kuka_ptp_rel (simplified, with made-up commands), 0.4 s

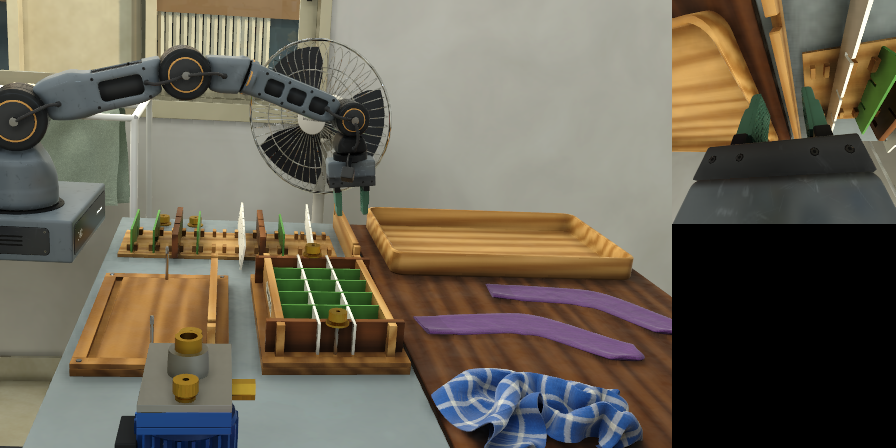R joints -10 66 43 -1 65 97, 698 113 116, 10 0 -100, -99 -6 -9, 42. Torso joints 502. Base. Camera 534 -1605 563, 8 96 -27, 100 -6 7

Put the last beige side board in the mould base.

PTP_REL {A1 0.09, A2 4.09, A3 0.19, A4 -0.03, A5 -4.80, A6 -0.49}
